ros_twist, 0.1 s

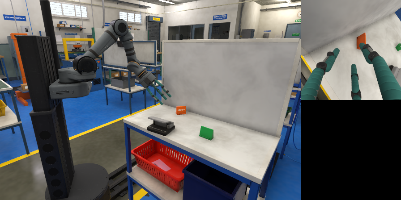R 625 -99 460, 62 -32 -71, 49 -54 68, 67. Base. Camera 291 -1136 814, 21 93 -32, 97 -22 -1

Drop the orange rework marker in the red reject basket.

twist: {linear: {x: 0.131, y: -0.200, z: 0.026}, angular: {x: 0.06, y: -0.05, z: 0.13}}
gripper: {position: 0.067}
cmd_vel: {linear: {x: 0.000, y: 0.000}, angular: {z: 0.00}}
